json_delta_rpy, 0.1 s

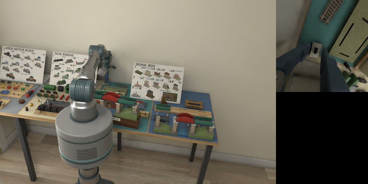R 722 -210 43, -11 3 -99, -97 23 11, 36. Base. Camera -1202 -16 1102, 83 -21 -52, -22 -97 5

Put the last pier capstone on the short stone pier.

{"arm": {"position": {"x": -1.6, "y": -1.3, "z": -2.8}}}
